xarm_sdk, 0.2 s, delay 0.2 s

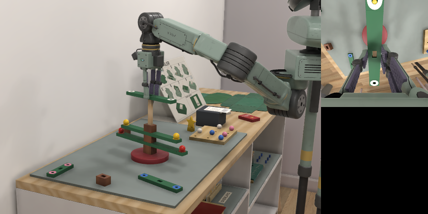R 707 41 251, -1 1 -100, -61 -79 0, 29. Base. Camera 542 1618 585, 8 -97 -24, -100 -9 2
arm.set_servo_cartesian([707.0, 40.9, 250.7, -179.9, 0.5, -37.5])
arm.set_gripper_position(208)
base.move(0.0, 0.0, 0.0)

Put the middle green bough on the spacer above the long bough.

arm.set_servo_cartesian([706.8, 40.8, 222.5, -179.9, 0.5, -37.5])
arm.set_gripper_position(143)
base.move(-0.1, 0.2, 0.0)
